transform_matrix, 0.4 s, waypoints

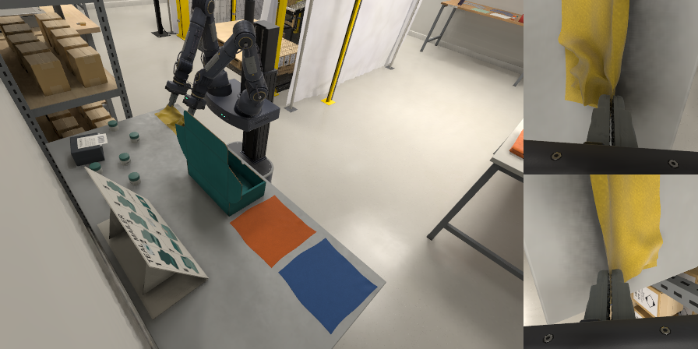R 419 -102 40, 47 0 -88, 88 0 47, 2. L 417 76 42, 47 0 -88, -88 0 -47, 2. Base. Camera 1037 1215 885, -53 -49 -69, -74 67 10
right matrix: -0.001 0.881 0.472 0.419 1.000 0.001 0.001 -0.102 0.001 0.472 -0.881 0.040; gripper: 0.002
left matrix: -0.001 -0.881 0.472 0.417 -1.000 0.001 -0.001 0.076 0.000 -0.472 -0.881 0.042; gripper: 0.002
base: 0.000 0.000 0.000

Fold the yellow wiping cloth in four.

right matrix: -0.002 0.841 0.540 0.403 1.000 0.002 0.001 -0.101 0.000 0.540 -0.841 0.026; gripper: 0.005
left matrix: -0.002 -0.840 0.542 0.401 -1.000 0.002 0.000 0.077 -0.002 -0.542 -0.840 0.027; gripper: 0.000
